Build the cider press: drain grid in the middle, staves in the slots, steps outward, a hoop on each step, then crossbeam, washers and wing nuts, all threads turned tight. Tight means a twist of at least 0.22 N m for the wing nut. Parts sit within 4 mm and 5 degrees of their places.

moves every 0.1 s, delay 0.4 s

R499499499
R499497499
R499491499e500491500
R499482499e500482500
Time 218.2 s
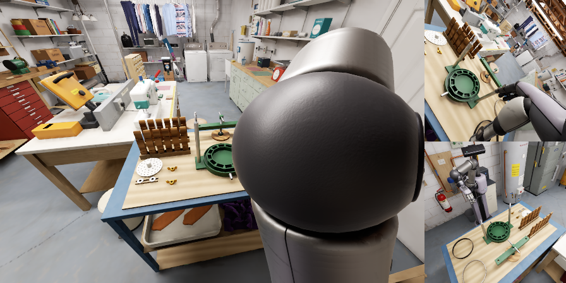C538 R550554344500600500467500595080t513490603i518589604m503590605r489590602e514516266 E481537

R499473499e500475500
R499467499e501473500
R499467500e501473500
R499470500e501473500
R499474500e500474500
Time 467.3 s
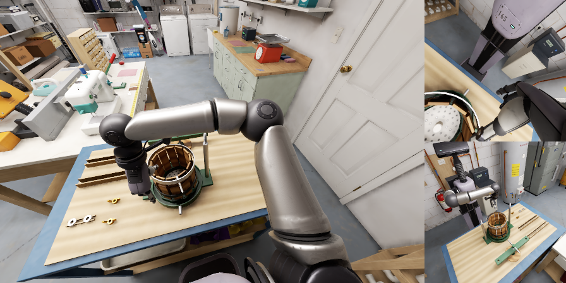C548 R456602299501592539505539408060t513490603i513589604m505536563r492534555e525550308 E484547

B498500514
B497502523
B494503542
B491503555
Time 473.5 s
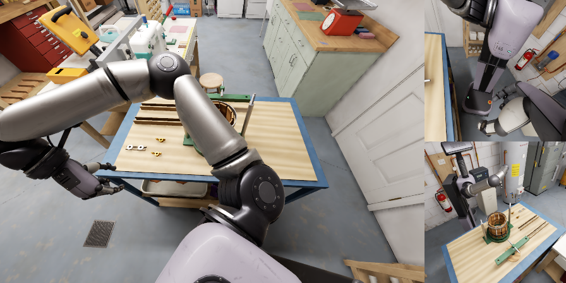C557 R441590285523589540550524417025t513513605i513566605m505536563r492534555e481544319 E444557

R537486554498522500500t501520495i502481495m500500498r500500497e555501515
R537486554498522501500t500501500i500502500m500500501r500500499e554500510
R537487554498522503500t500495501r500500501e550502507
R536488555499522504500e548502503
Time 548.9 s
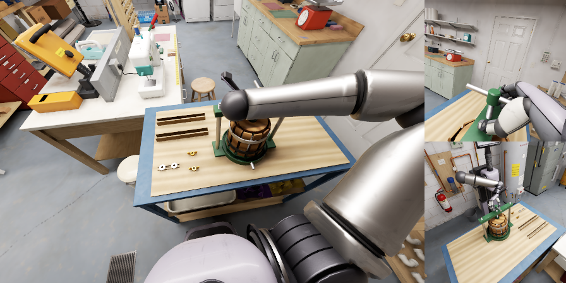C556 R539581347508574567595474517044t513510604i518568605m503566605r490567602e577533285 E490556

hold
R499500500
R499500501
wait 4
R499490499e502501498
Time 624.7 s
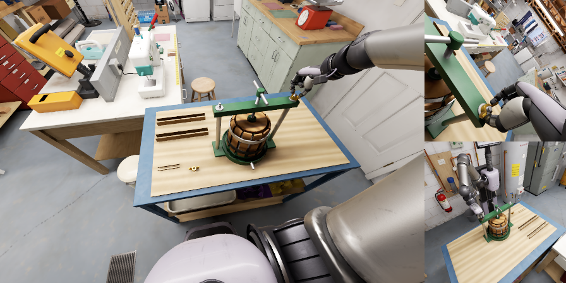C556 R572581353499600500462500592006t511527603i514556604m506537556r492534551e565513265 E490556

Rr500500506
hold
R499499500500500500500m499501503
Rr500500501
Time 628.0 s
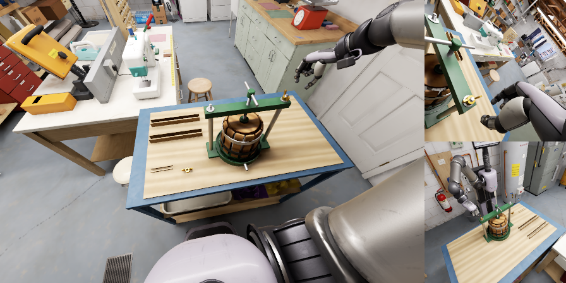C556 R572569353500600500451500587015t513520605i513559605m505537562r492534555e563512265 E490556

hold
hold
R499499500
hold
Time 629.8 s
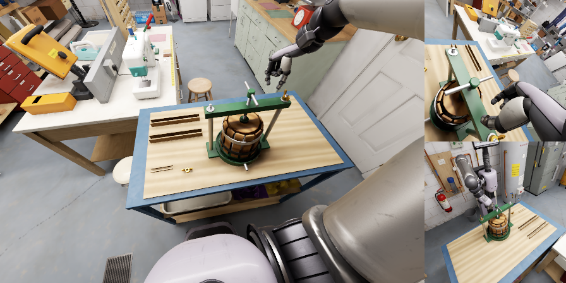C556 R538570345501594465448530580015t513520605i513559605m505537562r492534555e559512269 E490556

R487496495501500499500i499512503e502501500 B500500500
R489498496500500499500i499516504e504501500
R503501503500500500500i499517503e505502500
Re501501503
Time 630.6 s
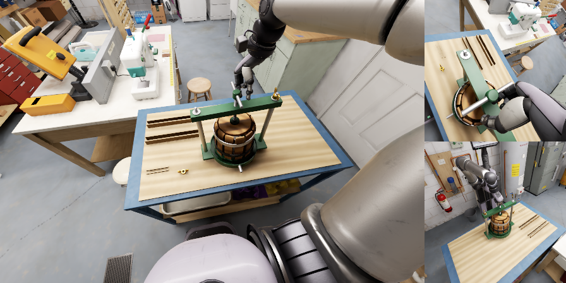C556 R521572338512588455459546579017t513520605i511563606m505537562r492534555e552512270 E490556

Ri503498500
Ri503497500
Ri503497500
Ri503496500
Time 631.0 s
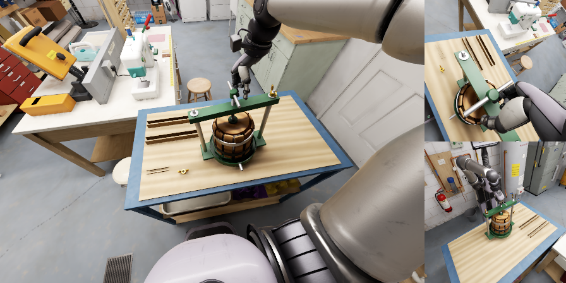C556 R521571338513588455460546579017t513520605i511563606m505537562r492534555e553512271 E490556

hold
Ri503497500
Ri503497500
Ri503497500
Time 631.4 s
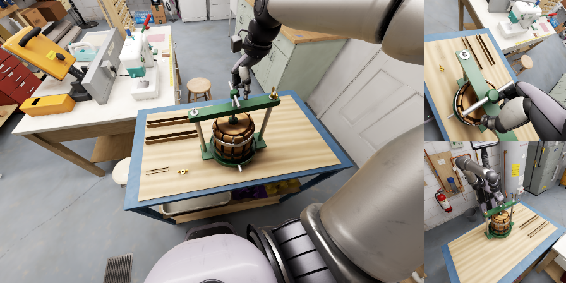C556 R521571338513588455460546579016t513520605i512561605m505537562r492534555e553512271 E490556

Ri504496500
hold
hold
Ri504497500
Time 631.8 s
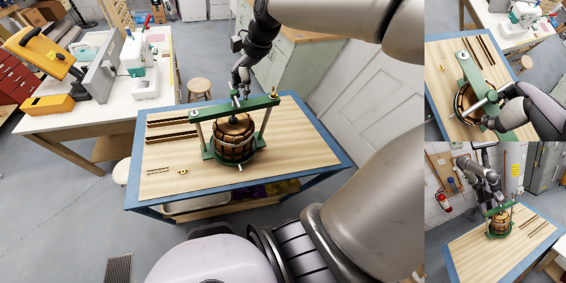C556 R521571338513588455460546579015t513520605i512560605m505537562r492534555e553512271 E490556

Ri504497500
hold
hold
hold
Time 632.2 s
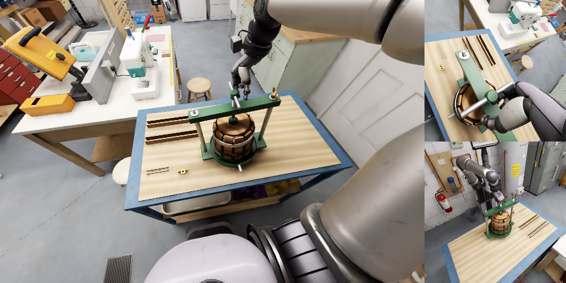C556 R521571338513588455459546579015t513520605i512558605m505537562r492534555e553512271 E490556

hold
hold
R485499493
R486499493
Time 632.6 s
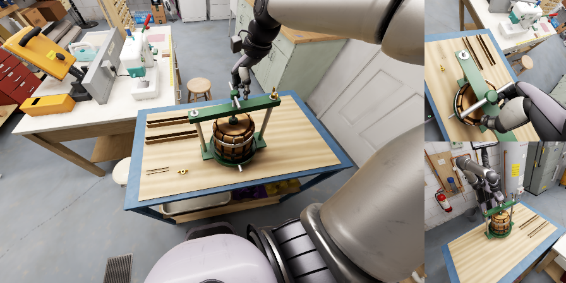C556 R521571338513588455459546579014t513520605i512558605m505537562r492534555e553512271 E490556

R487499494
R488500494i505498500
R489500494
R490501494i505499500
R490501494
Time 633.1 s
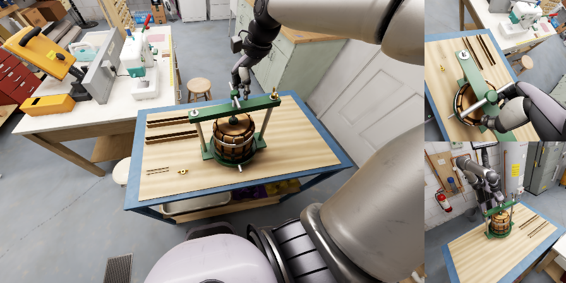C556 R521572338513588455459546579014t513520605i512558605m505537562r492534555e554513272 E490556

R489501495
R489501495
R489501495
R489500494
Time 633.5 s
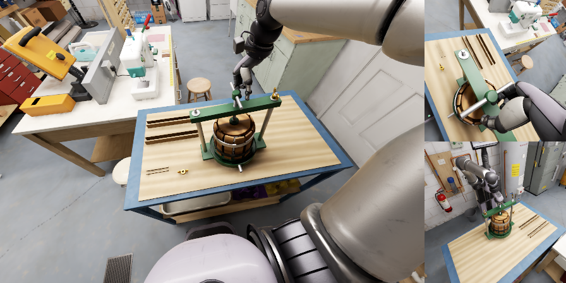C556 R523572338513588455459546579014t513520605i512558605m505537562r492534555e554513272 E490556

R489500494
R488500494
R488500494
R487500494i506498501
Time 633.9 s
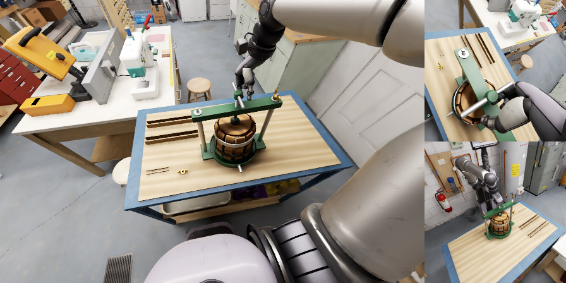C556 R524573339513588455459546579014t513520605i512558605m505537562r492534555e555513272 E490556

R487500494
R487500493
R487500493
R486499493i506498500
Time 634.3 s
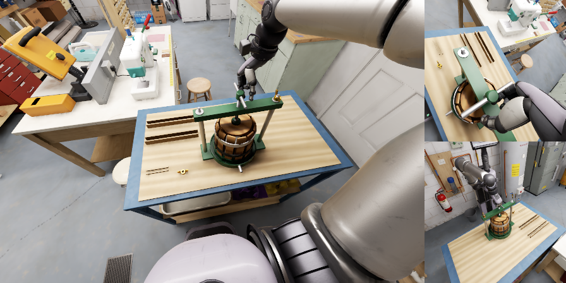C556 R526574340513588455460546579015t513520605i512559605m505537562r492534555e556514272 E490556

R486499493
R486499493
R487499493
Ri507497500
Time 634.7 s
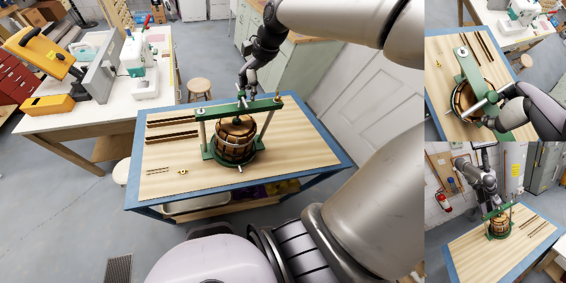C556 R527574340513588455460546579015t513520605i512559606m505537562r492534555e556514273 E490556

R488499493i507497499
R489499493
R490499493
R490498493
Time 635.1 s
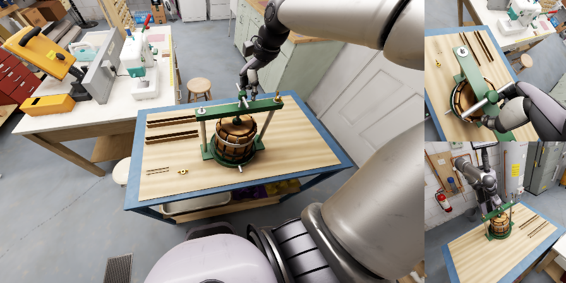C556 R528575341513588455459546579015t513520605i512559606m505537562r492534555e557514273 E490556

R491498493i505497500
R493498494
R496498494
R498498495i504497500
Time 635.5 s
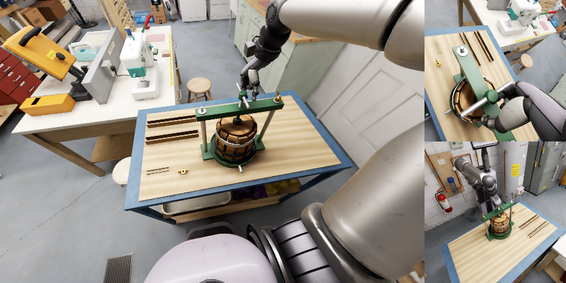C556 R528575341513588455459546579015t513520605i514558605m505537562r492534555e558515273 E490556

R500498496
R501498496i502496500
R500499497i501496500
R499499497
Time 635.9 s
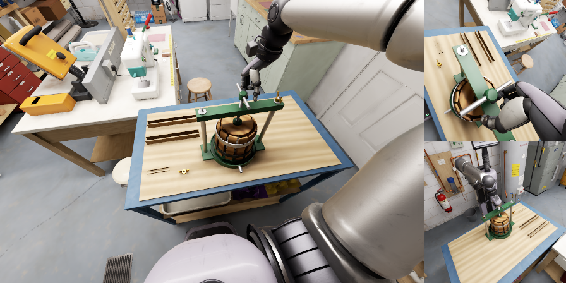C556 R530575341513588455458546578015t513520605i516559605m505537562r492534555e560515273 E490556

Ri500497500
Ri499498500
hold
R503499498i499498500
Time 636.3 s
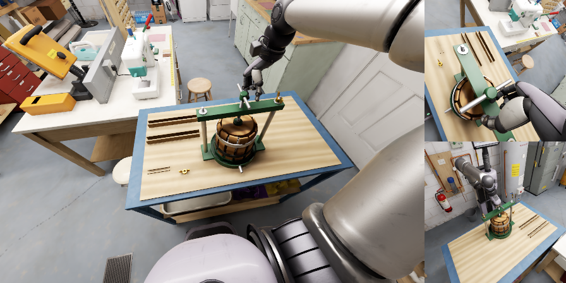C556 R531575341513588454458546578014t513520605i517558606m505537562r492534555e561515274 E490556

R507499499i499499500
R511498501i499499499
R512496501i498501499
R509488501i498502500
R504479500i499502500
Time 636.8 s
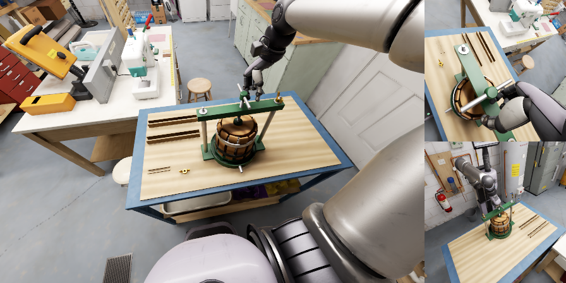C556 R532575341513588454457546577014t513520605i515556606m505537562r492534555e563516274 E490556

R500472500i499501500
R499469499
R499470499
R499473499
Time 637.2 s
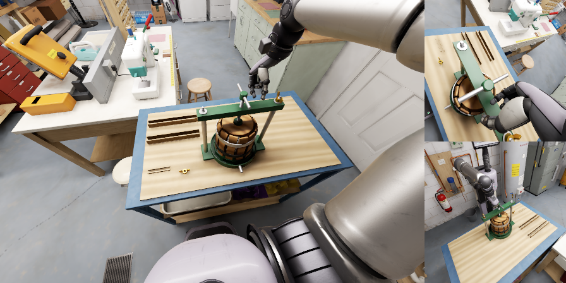C556 R536572341512588454457546577014t513520605i514558605m505537562r492534555e563516274 E490556

R499481499
hold
hold
hold
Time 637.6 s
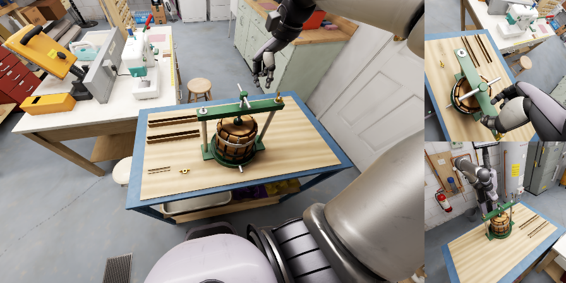C556 R536561342513588455457546577014t513520605i513558605m505537562r492534555e562515273 E490556

R499500500
R497501498t500496500i500505500
R488505490503501500500
R477511479505503500500e505492478
R466518468507505500500e519498475
R458524461509506501500e536511483
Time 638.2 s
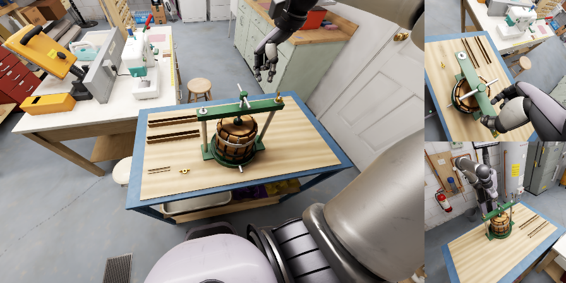C556 R536559342513588454457546577014t513520605i513558605m505537562r492534555e561514273 E490556

R454527460511506502500e543519491
R453528461512506503500e535519497
R452528461513506503500e522513499
R451530461514507504500e509506500
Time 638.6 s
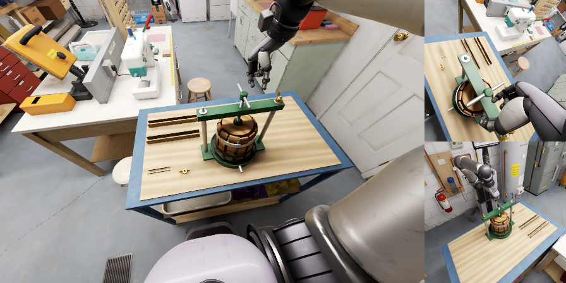C556 R526565333511591460461541582021t513516605i513563605m505537562r492534555e567514266 E490556

R453535465513506504500e499502506
R455541471512506504500e488499515
R459548480509504503500e478500528
R461553487507504502500e469502537
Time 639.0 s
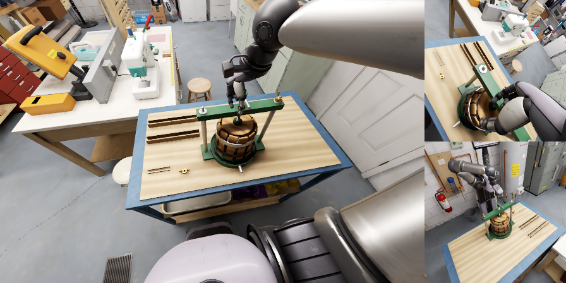C556 R510575320506596474466526590021t513516605i513563605m505537562r492534555e575519265 E490556

R462556493505503502500e457500539
R463557496504503501500e446499537
R465558498503502501500e438501534
R466558498503502501500e435509534
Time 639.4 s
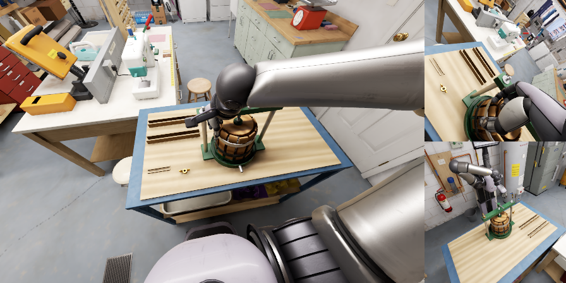C556 R497589313502599486470514594021t513516605i513563605m505537562r492534555e569518273 E490556

R468559499503503501500e435518535
R468559500504503501500e437528535
R469560500506504500500e437537533
R470558500507505500500
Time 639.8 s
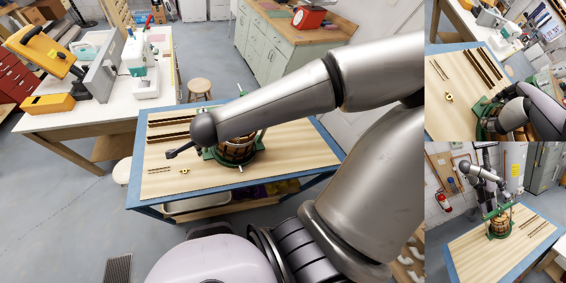C556 R485608311501600490473509596021t513516605i513563605m505537562r492534555e549519286 E490556

R477551499508505501500
R485541499508505501500
R493525499
hold
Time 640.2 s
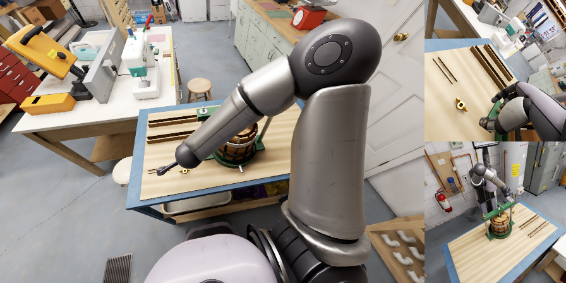C556 R474630312501600495476505597021t513516605i513563605m505537562r492534555e527530297 E490556

hold
hold
hold
hold
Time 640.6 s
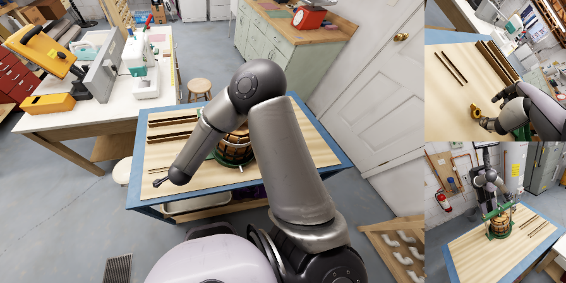C556 R469643312500600503481497598021t513516605i513563605m505537562r492534555e517540300 E490556

R501500500
hold
hold
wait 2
R500510499
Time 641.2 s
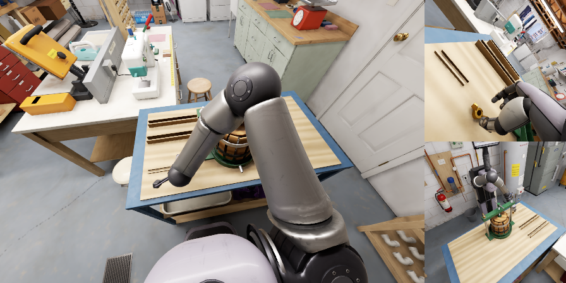C556 R469643312500600503482497598021t513516605i513563605m505537562r492534555e517540301 E490556

R500519499
R499525499
R499522499
R499514499
hold
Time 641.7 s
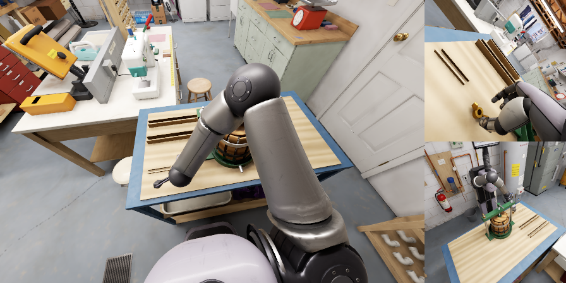C556 R469646312500600503482497598021t513516605i513563605m505537562r492534555e516542302 E490556

hold
hold
Rt500506500i499497500
Rt500507500i499496500
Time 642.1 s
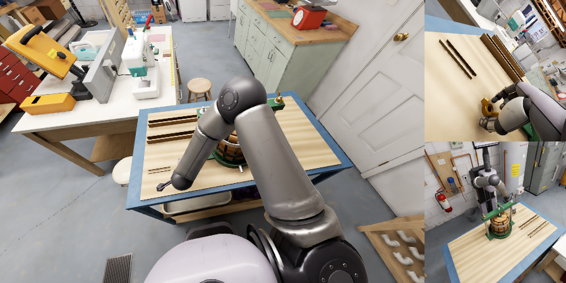C556 R469652312500600503482497598021t513516605i513563605m505537562r492534555e513547303 E490556

hold
Rt500505500i500495500
Rt500504500i500495500
Rt500504500i500495500
Rt500505500i500495500
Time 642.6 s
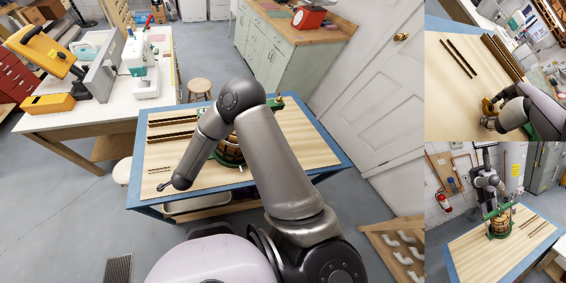C556 R469652312500600503482497598015t513521605i512560605m505537562r492534555e513547303 E490556

Rt500502499i500498499
Rt500506498i501494498m500500499r500500499
Rt500507498i501492498m501500497r500500497
Rt501508498
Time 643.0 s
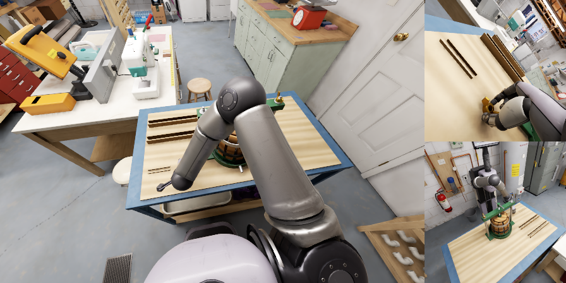C556 R469652312500600503482497598008t513525605i512556606m505537562r492534555e513547303 E490556

Rt501506498i501494499m500500497
R500500499t501504499i501497499m500500497r500500498
Rr500500498
Rt500504499r500501498
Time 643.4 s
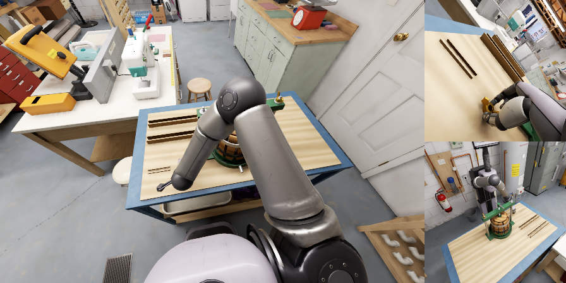C556 R469652312500600503482497598007t512526604i513555605m506537560r492534553e513547303 E490556

Ri500496499
R500498500
R499487500
R499474500
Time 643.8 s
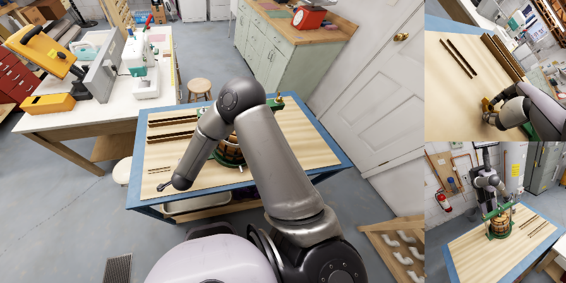C556 R469652312500600503482497598008t513526604i513556605m506537557r492534551e513547303 E490556

R500458499
R501446500500501500500
R501437501499502500500
R501432503498503499500
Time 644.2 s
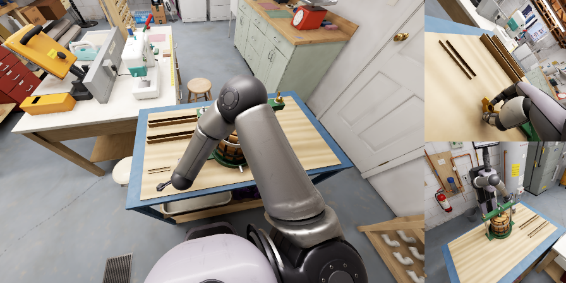C556 R469647312500600503482497598008t513526604i513555605m506537557r492535550e515544302 E490556

R503430504497503499500t501505499
R507430506497502500500t501506499i501494499e544466475
R513431507498500501500m500500499r500500499e552474477
R519433509498498502500t501507498i501493498m500500498r500501498e558482478
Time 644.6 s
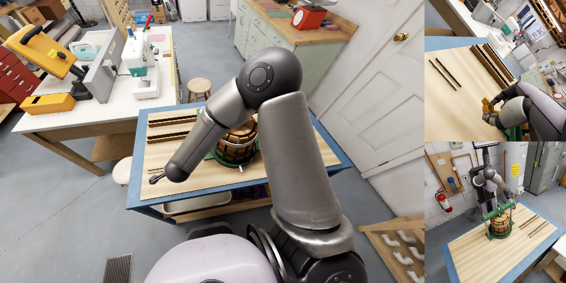C556 R469629312500600503484497599007t513526604i513555605m506537557r492535550e523529295 E490556

R525436511499496503500t501508498i501492498e562489478
R529439514501495503500m500500498r500501498e564497479
R532443520502495503500i501492498m500501498
R533448528503496502500
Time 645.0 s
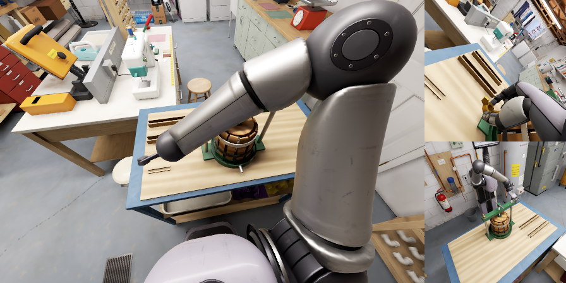C556 R473605315499600500484500599007t513526605i513555605m506537556r492535550e540519287 E490556

R531454538502498499500
R527463545502501497500
R518479541502503496500
R511494531502504496500e498504508
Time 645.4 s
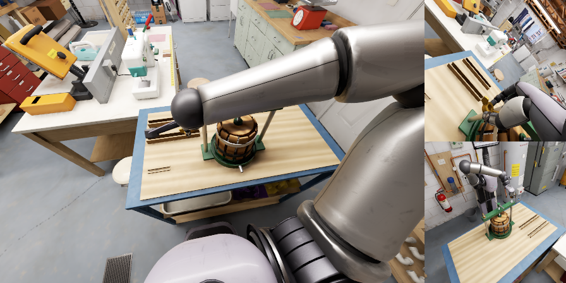C556 R483584321495600501479498598007t513527604i513555605m506537554r492536548e561519280 E490556

R504502517
hold
Rt500506498i501495499
Rt500504499i501497499m500500501r500499501
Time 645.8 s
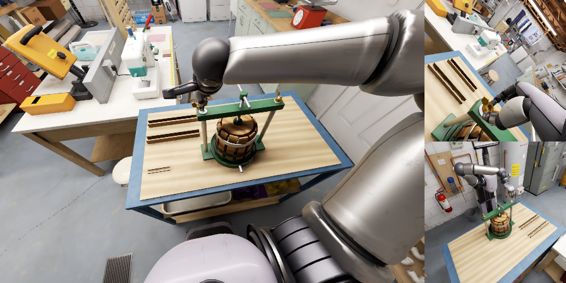C556 R492575335498600503481497598007t513527604i513555605m506538554r492536548e565521280 E490556

Rm500499502r500499502
R499499499i500496499m500499503
Rr500500502
R499499499
